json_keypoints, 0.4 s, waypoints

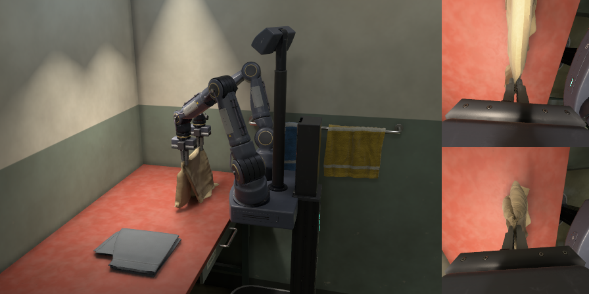R 410 -207 1056, -1 0 -100, -100 0 1, 5. L 411 13 1057, -1 0 -100, -100 1 1, 5. Base. Camera -292 1799 1768, 27 -91 -32, -96 -28 -2
{"right": {"points": [411.2, -207.5, 1176.2, 422.6, -207.5, 1056.1, 398.1, -207.4, 1056.3]}, "left": {"points": [411.6, 13.0, 1176.9, 398.7, 13.0, 1057.0, 423.2, 12.8, 1056.9]}, "base": [0.0, 0.0, 0.000]}

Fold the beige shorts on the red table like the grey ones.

{"right": {"points": [452.4, -186.0, 1129.7, 458.8, -185.8, 1009.4, 437.5, -185.7, 1010.1]}, "left": {"points": [454.5, 33.6, 1129.9, 437.1, 33.6, 1010.4, 463.0, 33.4, 1009.5]}, "base": [-0.1, 0.0, 0.000]}
